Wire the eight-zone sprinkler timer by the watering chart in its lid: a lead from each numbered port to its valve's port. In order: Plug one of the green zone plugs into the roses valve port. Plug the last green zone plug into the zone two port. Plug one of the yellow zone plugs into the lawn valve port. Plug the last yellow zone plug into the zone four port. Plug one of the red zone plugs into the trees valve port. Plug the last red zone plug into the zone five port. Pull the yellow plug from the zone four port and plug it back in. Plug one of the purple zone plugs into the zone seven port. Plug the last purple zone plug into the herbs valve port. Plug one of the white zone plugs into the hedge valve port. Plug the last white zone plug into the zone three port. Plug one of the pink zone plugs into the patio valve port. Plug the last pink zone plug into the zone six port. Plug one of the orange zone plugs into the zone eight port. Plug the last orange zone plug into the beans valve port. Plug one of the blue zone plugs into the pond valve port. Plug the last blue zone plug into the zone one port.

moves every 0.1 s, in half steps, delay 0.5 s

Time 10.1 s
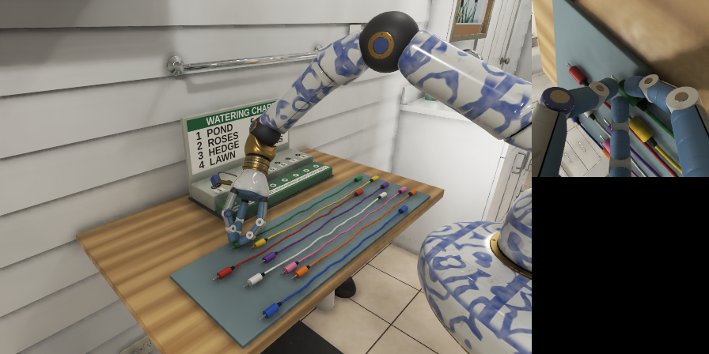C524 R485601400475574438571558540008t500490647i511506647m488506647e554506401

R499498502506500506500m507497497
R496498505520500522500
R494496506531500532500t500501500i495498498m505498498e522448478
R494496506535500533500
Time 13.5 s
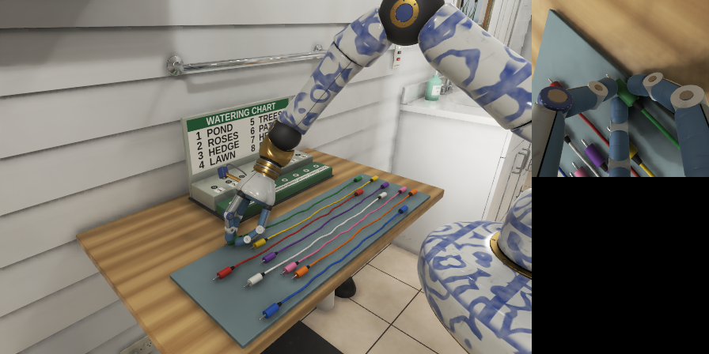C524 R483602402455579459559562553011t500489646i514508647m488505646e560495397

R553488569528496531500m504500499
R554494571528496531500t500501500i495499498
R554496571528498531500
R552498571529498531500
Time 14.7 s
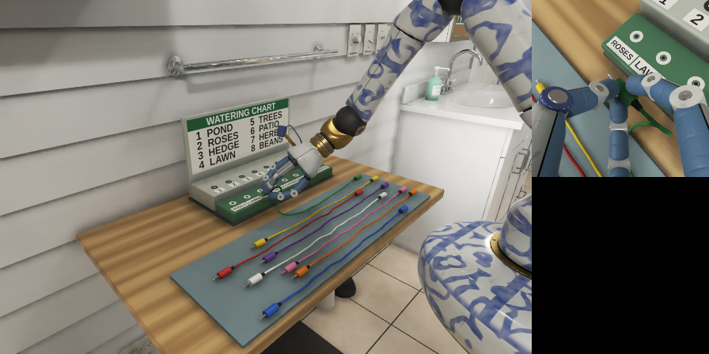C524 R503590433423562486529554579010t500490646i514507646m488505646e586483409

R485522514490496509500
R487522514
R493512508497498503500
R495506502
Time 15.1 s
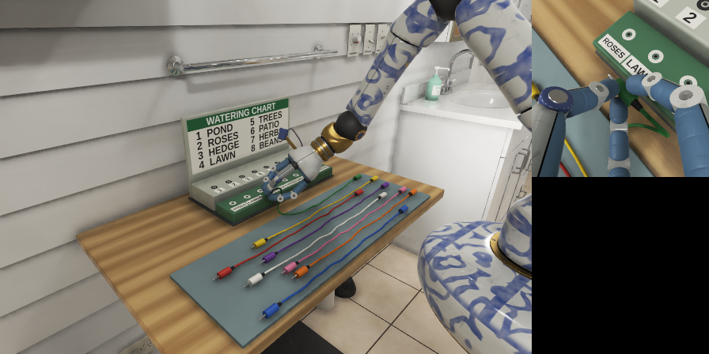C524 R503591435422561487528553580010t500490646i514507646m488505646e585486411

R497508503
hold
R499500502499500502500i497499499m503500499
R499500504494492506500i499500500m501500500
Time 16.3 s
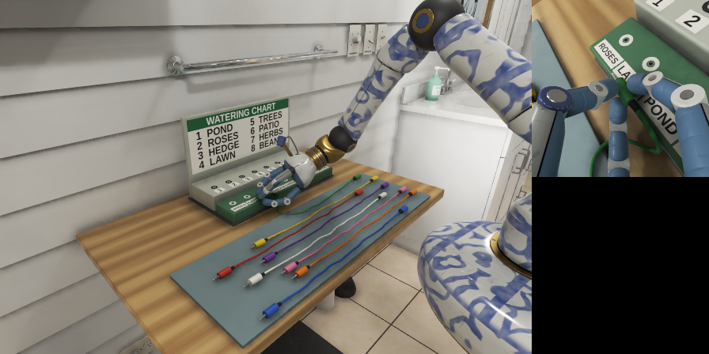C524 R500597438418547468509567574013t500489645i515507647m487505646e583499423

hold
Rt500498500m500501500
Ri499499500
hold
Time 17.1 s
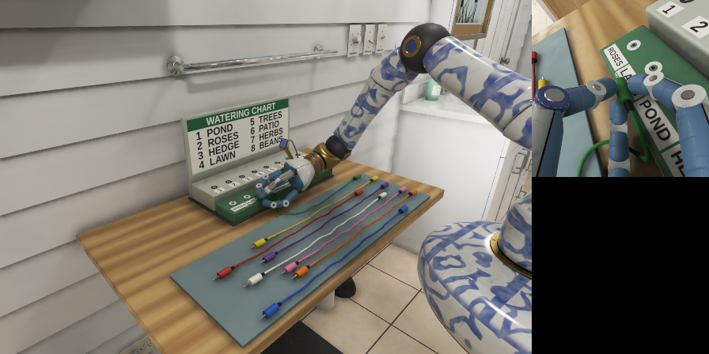C524 R500597439418535455494573568014t500487646i515508647m486506646e583510430

hold
Rt500503501i499500500m502501501
Rt500501500i497499499m502501500
Rt500504497i492496495m508497496
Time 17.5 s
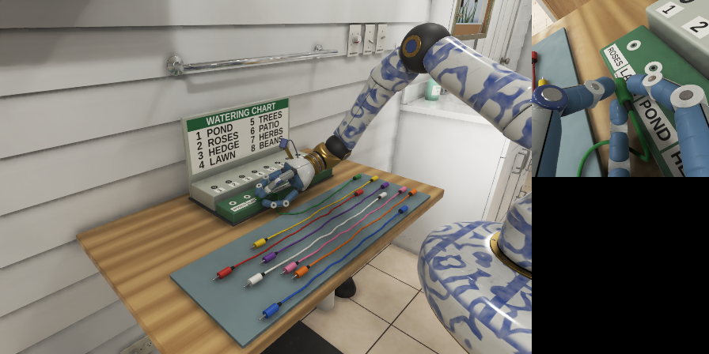C524 R500597439418535455494573568015t500486646i514507647m486506646e583510430

Rt500508496i486493493m513494493
Rt500510495i484492491m516492491
hold
R503494497
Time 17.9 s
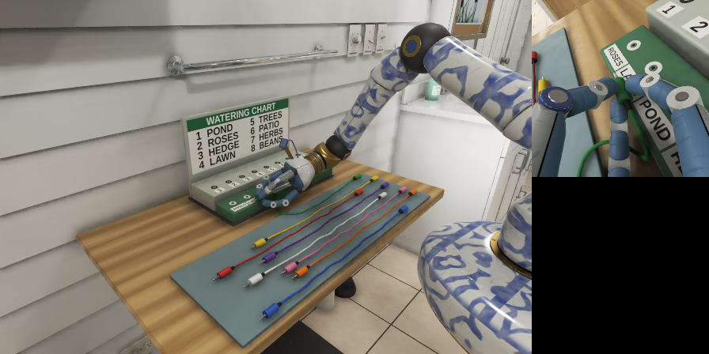C524 R500597439418535455494573568012t500488647i513507648m486506647e583510430

R510482491
R512470483508500494500
R512462477520500486500m515494492
R508462475530500474500
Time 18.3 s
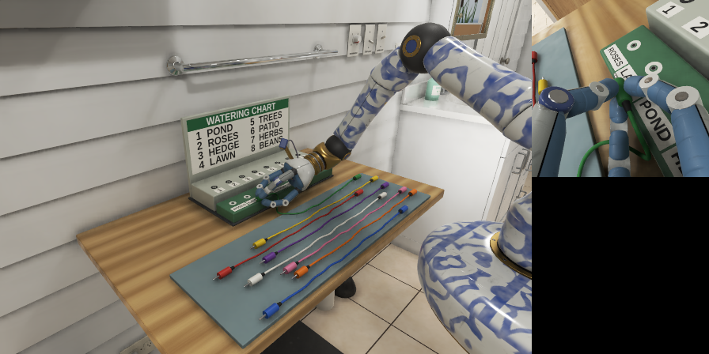C524 R500597439418535455494573568009t500490646i512506647m488505646e583510430

R506466477536498468500
R501470479539498467500
R498474480541496466500
R494480481539496465500
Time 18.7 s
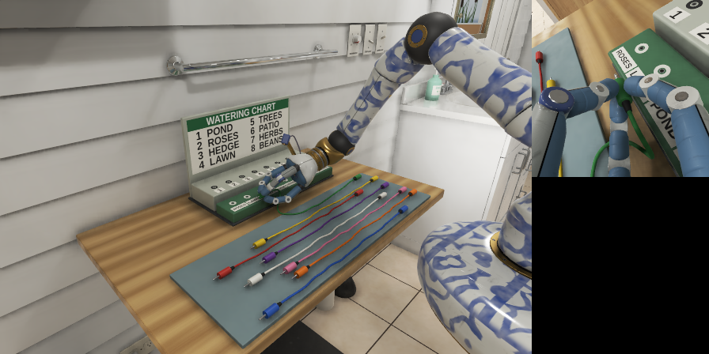C524 R502593437419539457496571571009t500490646i512506647m488505646e584506428

R489484482540496463500
R483486482540496463500
R479488482540496463500
R477494481538496464500
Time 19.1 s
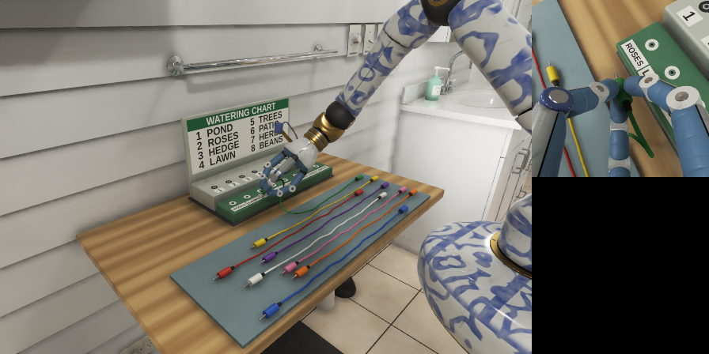C524 R503587432430565470508550586008t500490646i512506647m488505646e583488413

R474498483536494462500
R472500482536494462500
R470502483537494460500i485494492
R467504485537494460500
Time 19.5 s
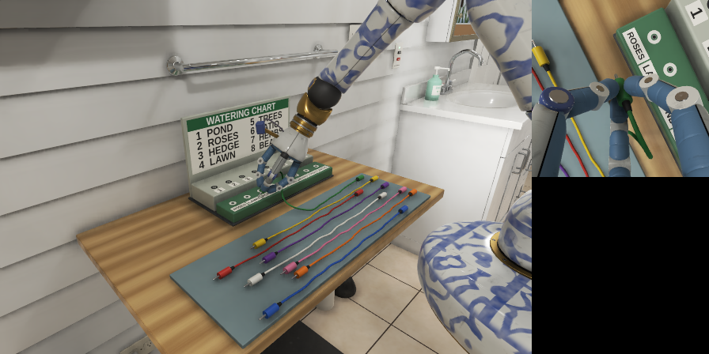C524 R500584429453588492515516598008t500490646i512506647m488505646e576477391

R464508488536494457500
R460512499531496464500
R458516517521498475500
R466516524510500489500
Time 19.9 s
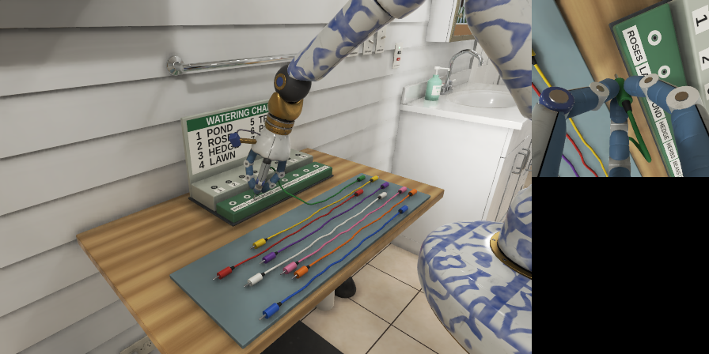C524 R496584426473596512512491599008t500490646i512506647m488505646e567479378

hold
hold
hold
hold
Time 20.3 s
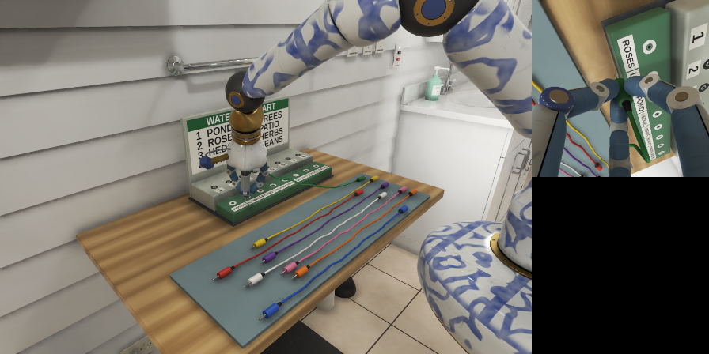C524 R489585425497594533503467594008t500490646i512506647m488505646e553490363

hold
hold
R490510509499500491500
R482518517499500483500
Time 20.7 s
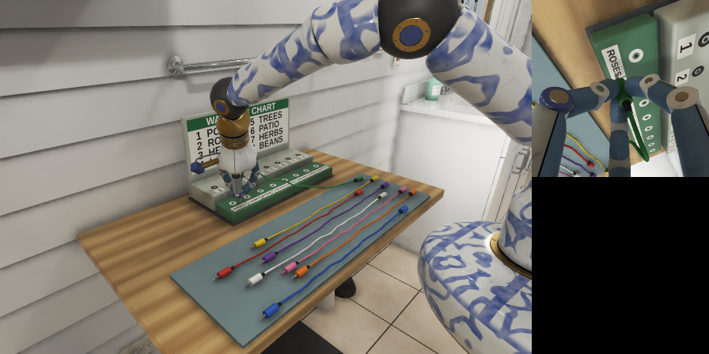C524 R485587428500593536502464593008t500490646i512506647m488505646e548497364

R476518519
R482508517499500496500
R483500518
R483502518
R488506511t500508496i485495492m516493491
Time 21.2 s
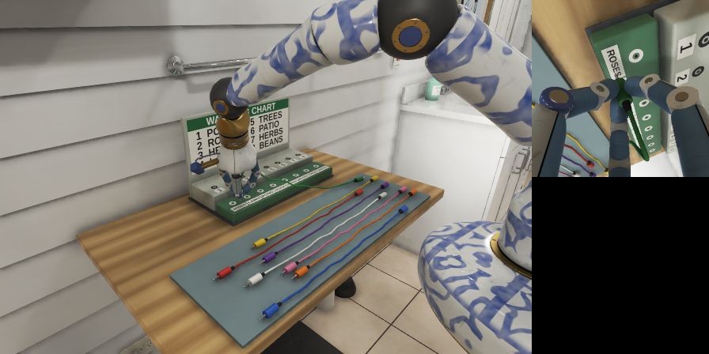C524 R485587428502594535501465594008t500490646i512506647m488505646e547498365

R495510502
R498510499
R500510500
hold
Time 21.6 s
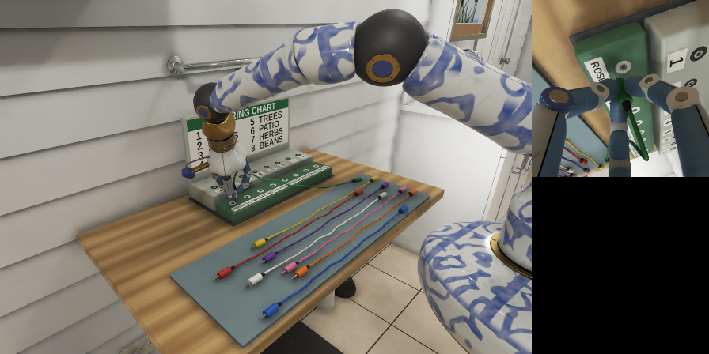C524 R481590432508593535499465594008t500490646i512506647m488505646e542507369

hold
hold
R500502500
R500506500t500513492i479490487m522490485
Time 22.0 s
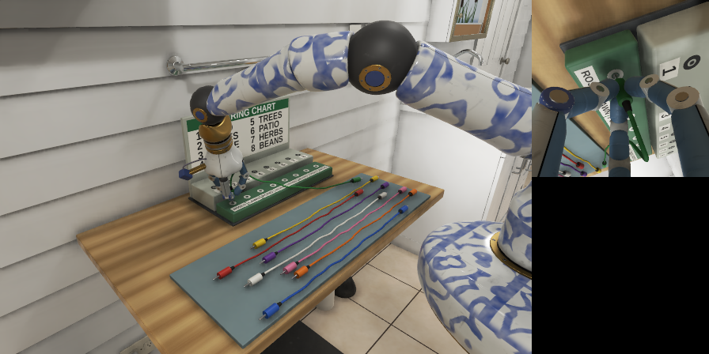C524 R479591433508593535499465594008t500490646i512506647m488505646e541509371

R500512500t500515491i476489484m525488483
R500516500t500515491i475488484m525488483
R500518500
R500522500
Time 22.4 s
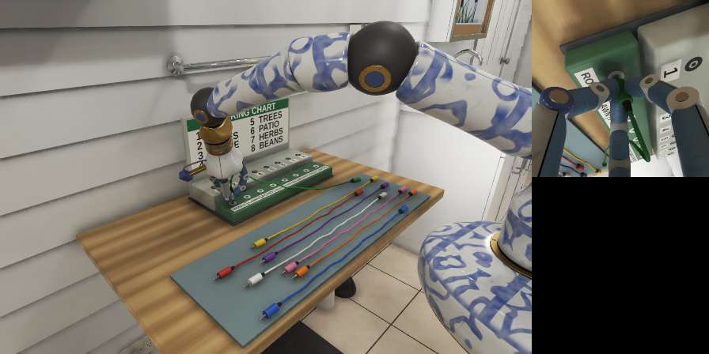C524 R479592433508593535499465594008t500490646i512506647m488505646e541509371

R500524500m525489483
R499522502
hold
Ri477485483m524487484
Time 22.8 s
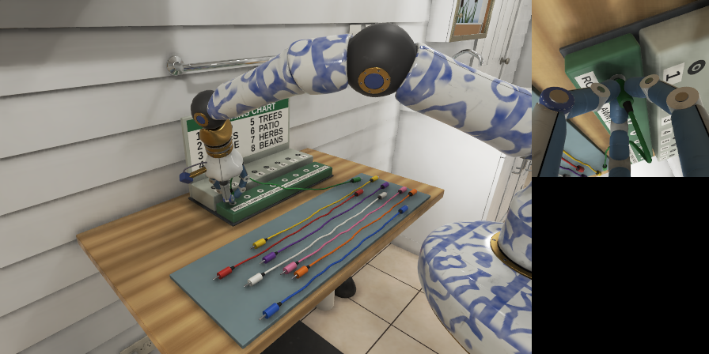C524 R479593433508593535499465594007t500491645i511507646m488505646e541510371

hold
hold
R499508502
R499498502t500511494i482489489m519491489
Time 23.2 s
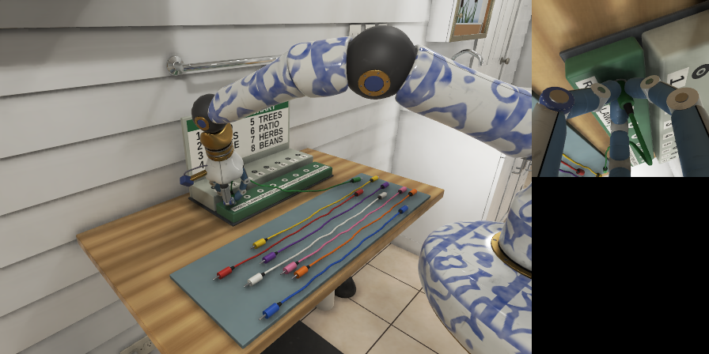C524 R479595433507593536499464593007t500492644i510507646m487506646e540511371

R499498502t500504498i493496497m507497497
R500498500t500500499i500501500m500501500
R500498500t500500499i501501500m499501500
Rt500499499i501501499m499501499
Rt500498499i501501499m499501499
Rt500494500i505503499m496503499
Rt500490501i507504500m493506500
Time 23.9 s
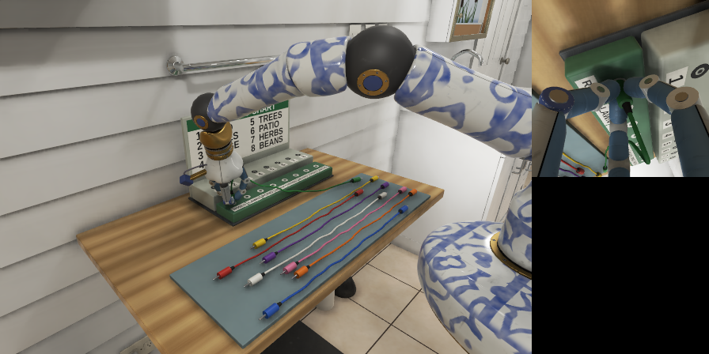C524 R479595433508593535499465594008t500491645i511506646m487505646e541511371

Rt500491502m495505501
Rt500494502i504502501m498503501
hold
Rt500497501
Rt500496501
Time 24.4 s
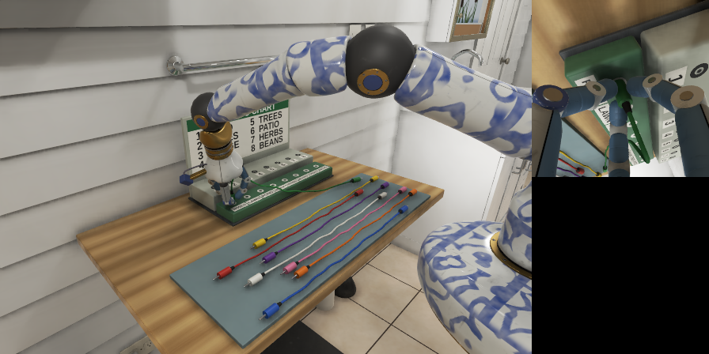C524 R479594433508593535499465594015t500487644i514508646m484507646e541511371

hold
Rt500496502
R500498500t500493502i502501500m498501500
R500478500t500492502
R503456499i502501500
R504438493t500499500
R510432482t500502499
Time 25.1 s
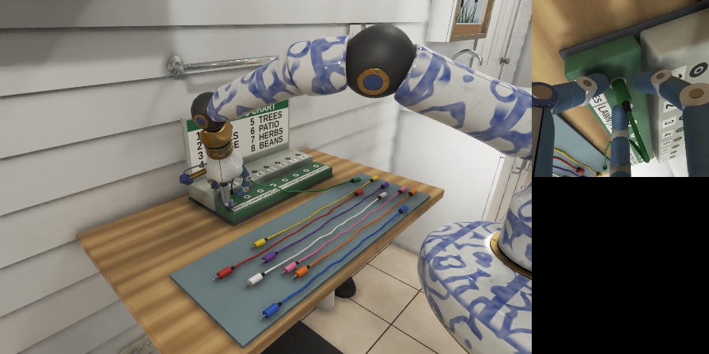C524 R479594433508593535499465594029t500479646i520512646m480512647e541510371

R526434462499496497500t500503499e526448462
R542438451498490493500t500504499i498498500m503499500
R559458469497476484500t500505500i496497500m505497500
R573480504494464475500t500505500
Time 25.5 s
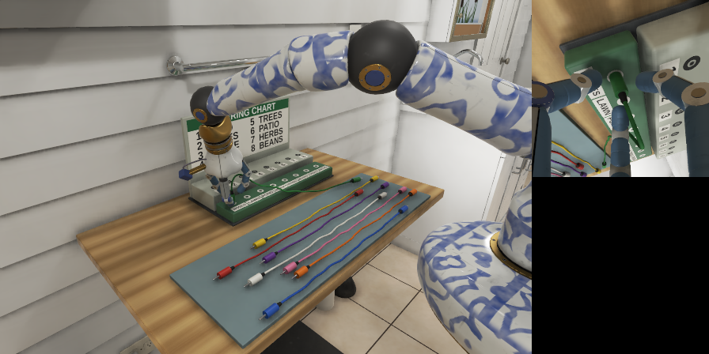C524 R479590433508593535499465594036t500472647i521513647m478512647e542508371

R578500533492454468500t500505500i496498500m505497500
R575506547491452465500t500501499i498499499m502499499
R572510550488450466500t500504498i494497497m506496497
R573512552486450466500t500502500i498499500m501500500
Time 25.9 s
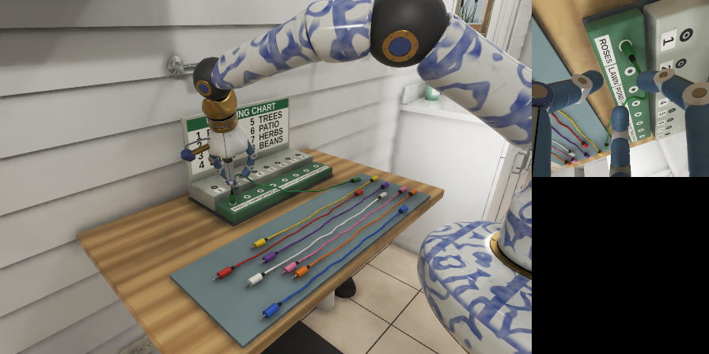C524 R484576426508593535496465594034t500474647i522513647m478513647e547498364

R573512552486452468500t500503500i497498499m504498499
R573510552486452468500t500506498i492496497m508495497
R572510550483452469500t500500501i501501501m499501501
R572510550481452468500m496502502
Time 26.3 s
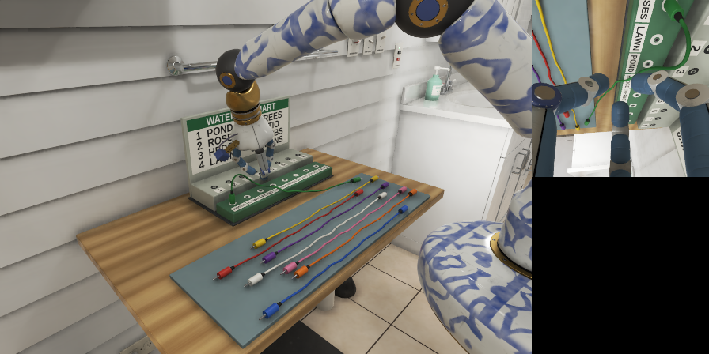C524 R502575432518592534457476587023t500480646i517510646m484509646e554489368

R571512552479452468500
R571512552479452468500
R574512551479454469500
R574510551477454469500
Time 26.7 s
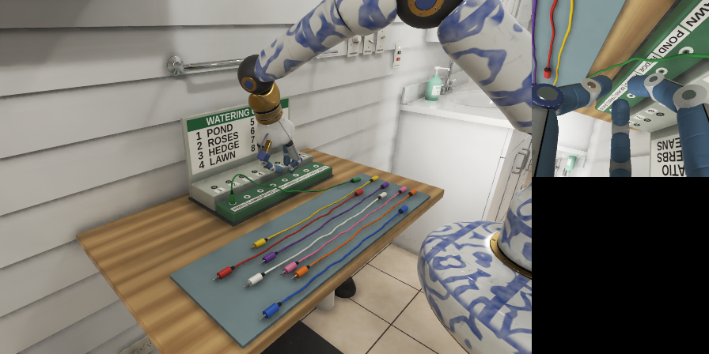C524 R515577442526591533429495570014t500484645i513507645m488507645e556488374

R573510552476454471500
R571512552474454470500
R568514549474456470500
R563520545472456469500
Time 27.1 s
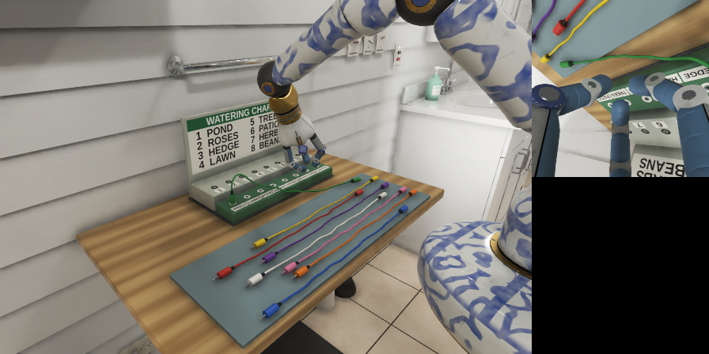C524 R530580453536588531411522541019t500482647i515509646m485509647e559487382

R547538531472458471500
R528552518473460474500e482538528
R510538508482474483500
hold
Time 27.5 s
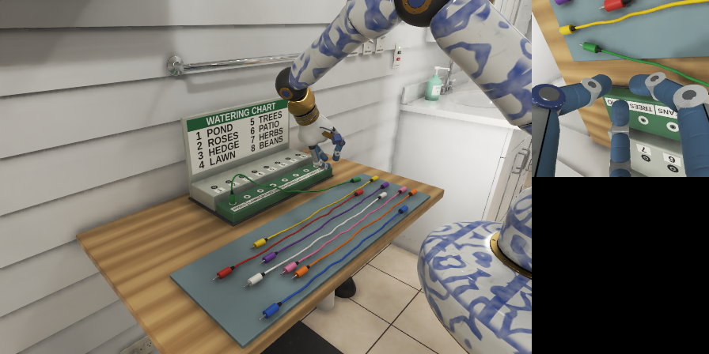C524 R546582464545584529411546505020t500482647i515509646m485509647e563488391

hold
R500500500
R504502501
R521514512
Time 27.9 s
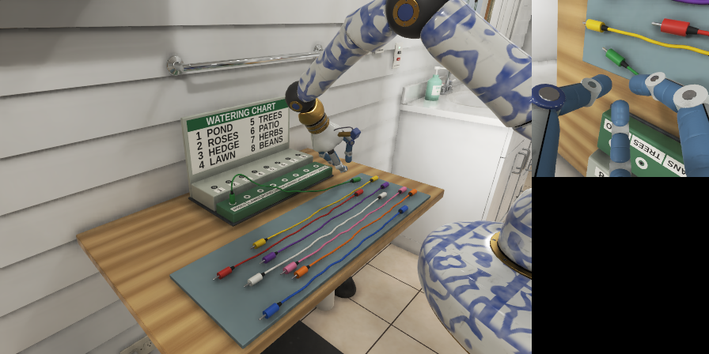C524 R556589470554580528427560469020t500482647i515509646m485509647e562493398

R540526520
R550536526
R549536523
R535532516
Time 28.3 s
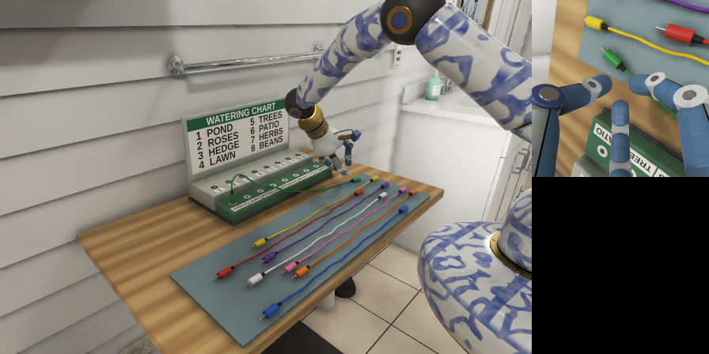C524 R556591471555579528430561464020t500482647i515509646m485509647e561495399

R516528508
R505522504
R500512500
hold
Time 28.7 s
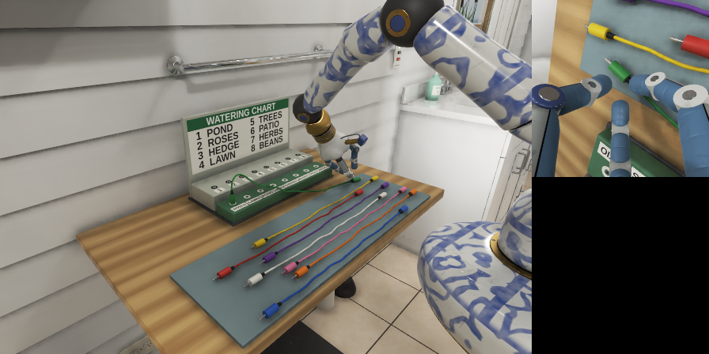C524 R563596474555579528430561464020t500482647i515509646m485509647e562496402

hold
R502504501m500503501
Ri500503501
Rt500503500i498501501m502501501
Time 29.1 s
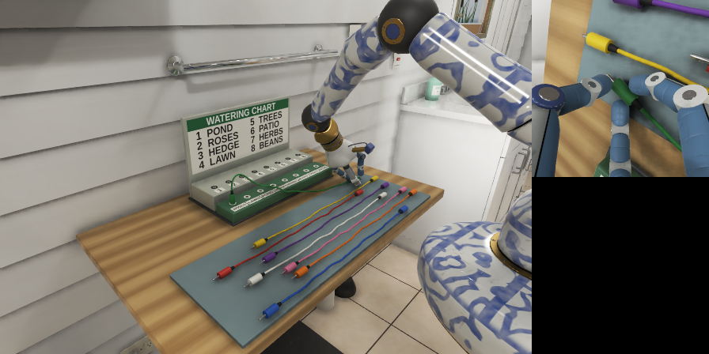C524 R568602477555579528430561464019t500482647i516508646m485508646e562499405

R502504501501500498500t500506500i496500501m504500501
Ri496499501
Rt500506500i495499500m505499500
Rt500502499i497500499m503500499
Rt500504498i494499497m507498497
R502498501t500504497
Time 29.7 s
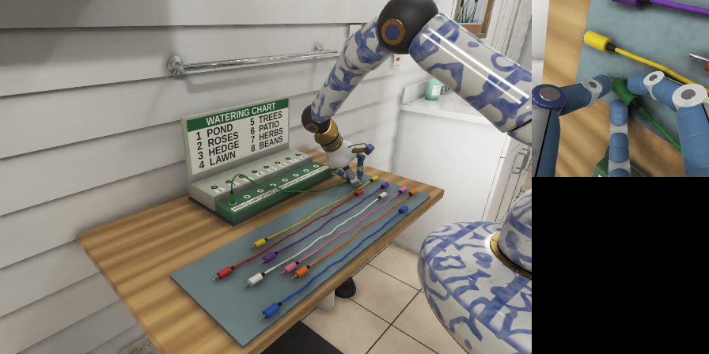C524 R568602477555579528430561464017t500484647i515507646m485507646e562499405

R502474501
R498446499i494498497
R483432494503494503500t500501500
R462438489507488504500i493498497m507499497
R439454481511480506500
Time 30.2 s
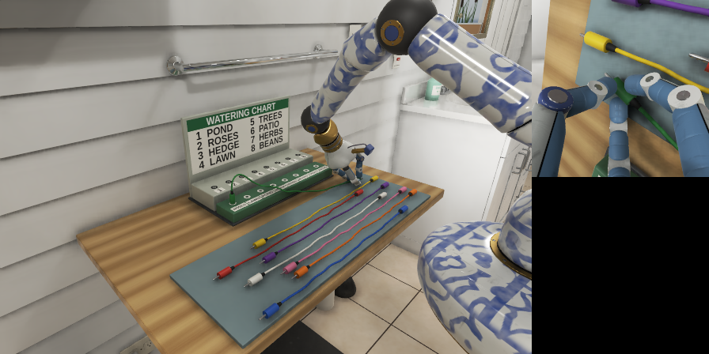C524 R568602477555578528430562464011t500488647i513506646m487505647e562499405

R422468475513476505500i493499497
R412478472515472505500
R414486473518472504500t500499500
R427506486513478505500
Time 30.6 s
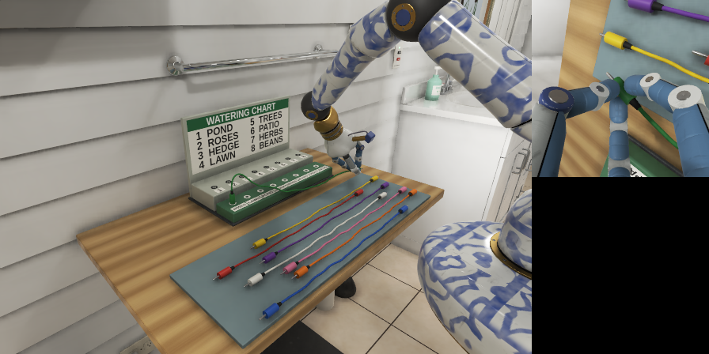C524 R566592476553579531430561463009t500490645i513505646m487505647e564494402

R448524499508488503500
R473522505504494501500t500502499i495499498m506499497
hold
R501500498
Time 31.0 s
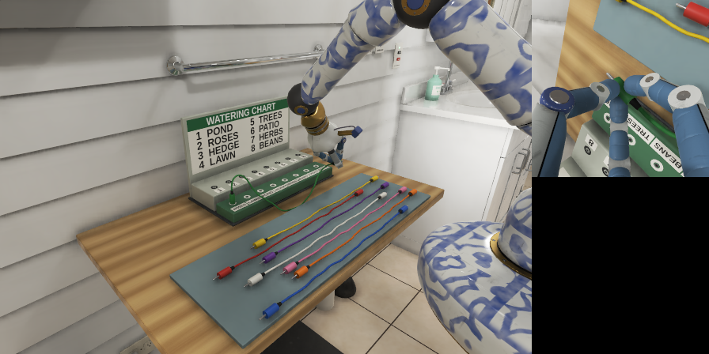C524 R549585471543577547435563457009t500490646i513506646m488505646e563488392

Rt500501500
R500502500502500501500
R500506500510500508500
R500512500518500515500i494499497
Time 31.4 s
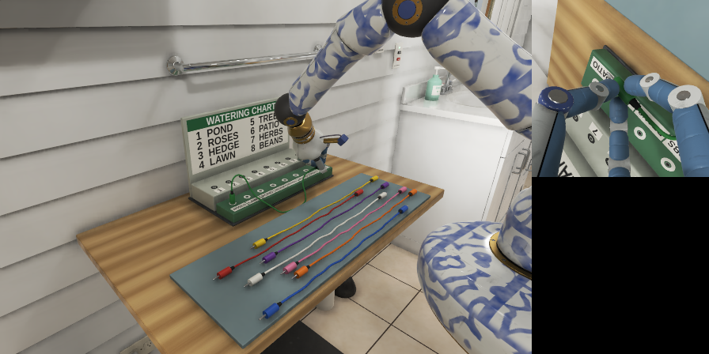C524 R539588471538574555438564456009t500490645i513506646m488505646e558491388

R500514500523500519500
R500516500525498519500e471510448
R500516500525498519500
R501516498525498519500
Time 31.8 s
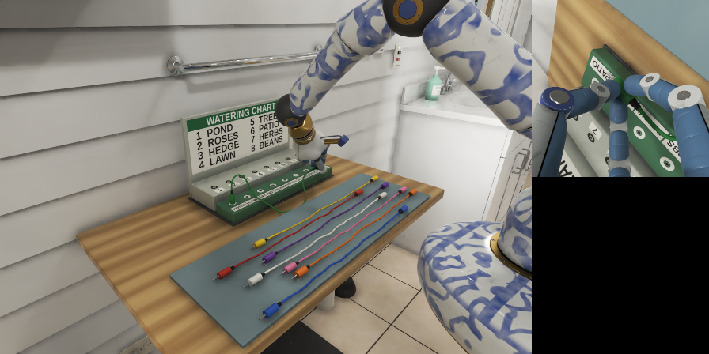C524 R539589471537574556437564456008t500491645i513506646m488505646e558491388

R502516501525498521500
R500514500523498520500
R498510499515500511500
R497508501
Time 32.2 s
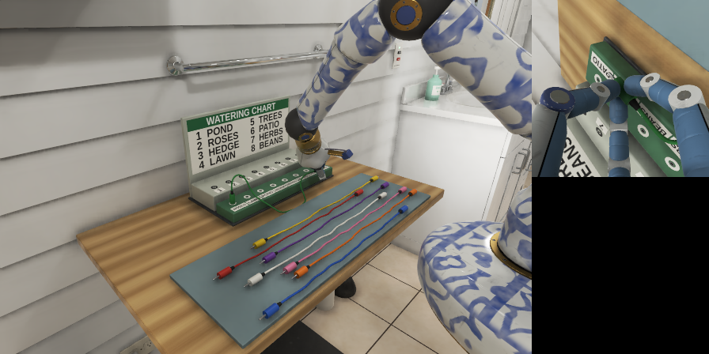C524 R539591471527568568429562466008t500491645i513506646m488505646e555492381

R496508505
R496506505i495499498
hold
R499502502i496499498m504499498
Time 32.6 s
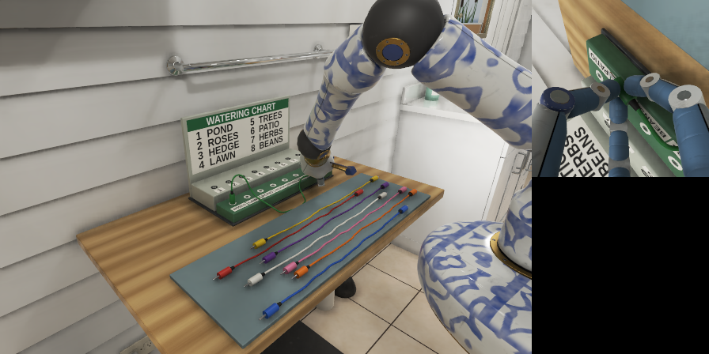C524 R538595472517559579421556475008t500491645i513506646m487505646e544502365

R497504501507510492500i499500500m501500500
R493506502514520484500t500499500i501500500m500501500
R491508501517524481500t500498500i501501500m499501500
R493508502519524481500i501502500m499502500
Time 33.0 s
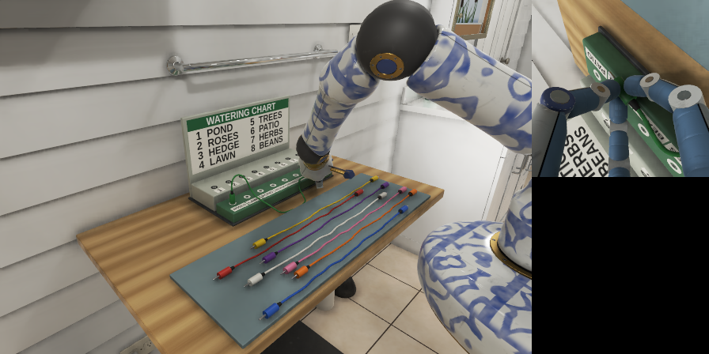C524 R538596472517558579421556476008t500491645i513505646m487505646e544503365

R493508502522524480500
R493508502519522481500
R496506501513514487500
Ri499500500
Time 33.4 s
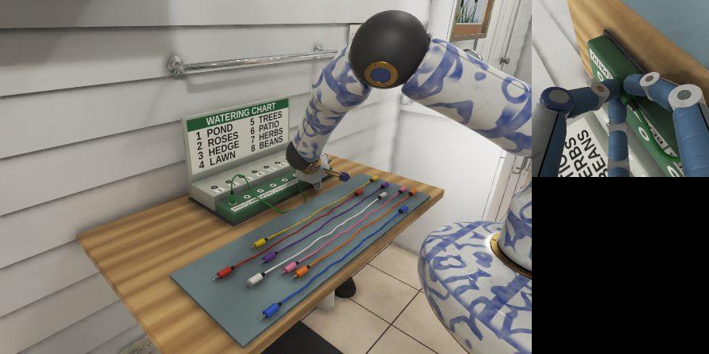C524 R537596473528552581423563487010t500490646i514505646m486504646e542506367

Ri498499500m501500500
Rt500503499
Ri499499500
hold
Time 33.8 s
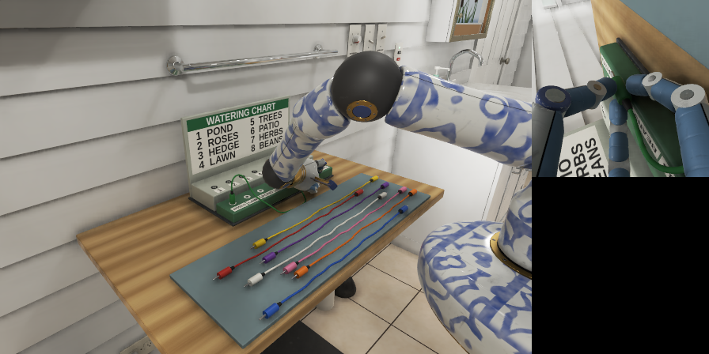C524 R536597473547536581432573507013t500487646i514507646m486506646e537519369

Rt500500499i500502501m503500500
Rt500499500m505499500
Ri500501500m501501500
Rt500505498i494497497m505498497
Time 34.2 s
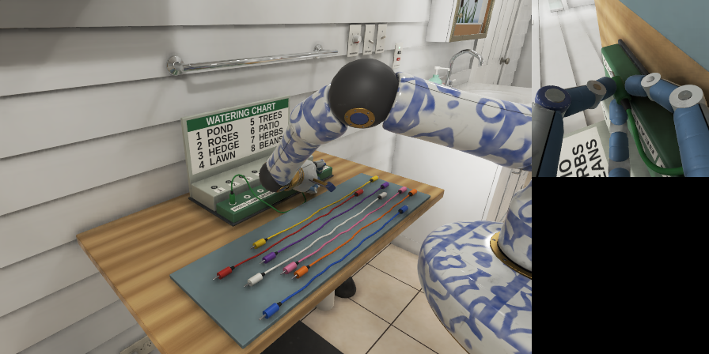C524 R536597472548534581433573509013t500487646i513506646m486506646e537521370

Rt500509497i490494495m508496495
Rt500508496m508495495
R503498499t500507497
R506488494i492495496
R509474486499500502500m507496496
